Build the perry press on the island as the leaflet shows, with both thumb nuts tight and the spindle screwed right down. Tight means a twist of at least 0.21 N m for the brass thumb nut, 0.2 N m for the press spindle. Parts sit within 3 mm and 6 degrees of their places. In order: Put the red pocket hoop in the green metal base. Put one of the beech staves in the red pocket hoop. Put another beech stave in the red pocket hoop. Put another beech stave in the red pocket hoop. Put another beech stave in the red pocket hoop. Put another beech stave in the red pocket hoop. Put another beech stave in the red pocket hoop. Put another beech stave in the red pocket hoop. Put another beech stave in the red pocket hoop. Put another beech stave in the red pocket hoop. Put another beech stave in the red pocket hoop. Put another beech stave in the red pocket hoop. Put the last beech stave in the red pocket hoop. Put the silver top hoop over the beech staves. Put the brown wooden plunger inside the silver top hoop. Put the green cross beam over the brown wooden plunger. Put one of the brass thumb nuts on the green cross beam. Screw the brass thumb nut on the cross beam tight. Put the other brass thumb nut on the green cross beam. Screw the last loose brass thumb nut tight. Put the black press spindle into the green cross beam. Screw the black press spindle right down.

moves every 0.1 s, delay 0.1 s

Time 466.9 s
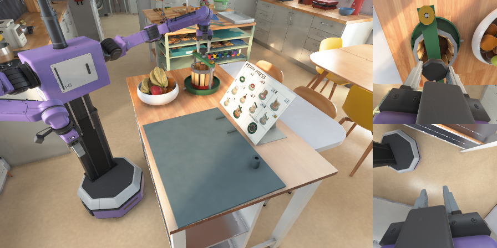C540 R382661400506600506575500434038e297588385 L523626588500600500400500500057e443596594

L500501498500568500500
L500501498500568500500
L499501498500568500500
L499501498500568500500
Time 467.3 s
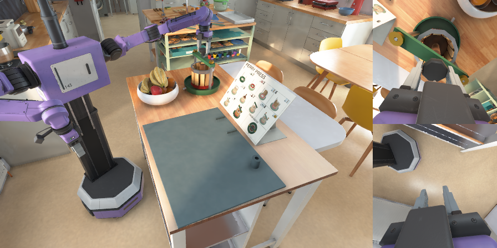C540 R382661400506600506575500434038e297588385 L523626588500600500430500572057e443597594

L499501498500568500500
L499501498500569500500
L499501498500569500500
L499501499500566500500
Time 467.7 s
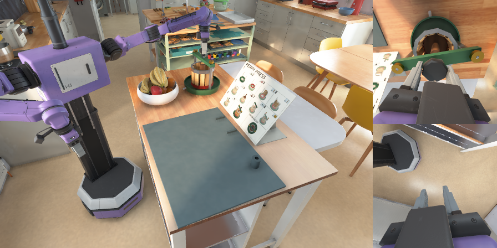C540 R382661400506600506575500434038e297588385 L523626588500600500502500600057e443597594

L499501499500560500500
L499501499500546500500
L499501499500527500500
hold
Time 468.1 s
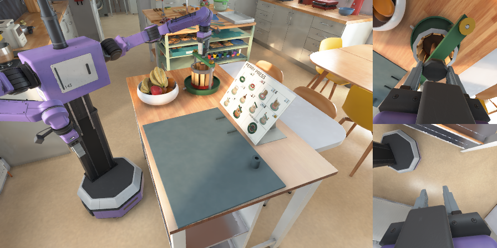C540 R382661400506600506575500434038e297588385 L523627588500600500567500574057e443597594

hold
hold
hold
L499500500500483500514
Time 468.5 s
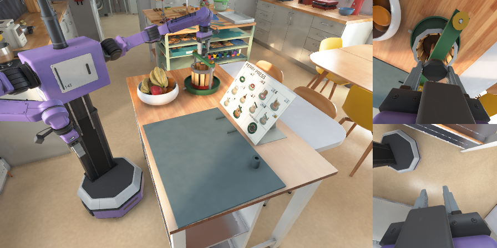C540 R382661400506600506575500434038e297588385 L523627588500600500574500567057e443597594

L499500500500466500510
L499500500500448500500
L500500500500439500500
L500500500500434500500
